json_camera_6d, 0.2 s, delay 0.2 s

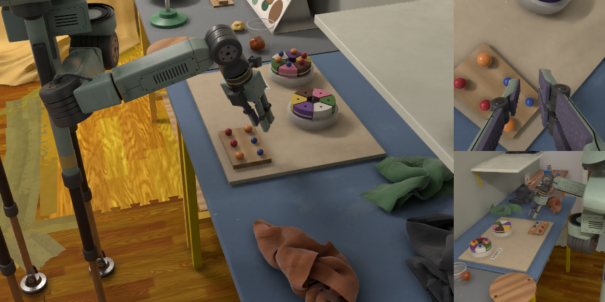R 82 -76 1473, 36 62 70, 83 13 -55, 23. Base. Camera 911, -3 -81 -59
{"arm": {"position": [0.082, -0.076, 1.473], "rotation": [0.426, -0.776, 0.464, 0.828, 0.128, -0.546], "gripper": 0.023}, "base": [0.000, 0.000, 0.000]}

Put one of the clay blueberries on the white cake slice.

{"arm": {"position": [0.073, -0.038, 1.470], "rotation": [0.548, -0.754, 0.362, 0.716, 0.200, -0.668], "gripper": 0.023}, "base": [0.000, 0.000, 0.000]}
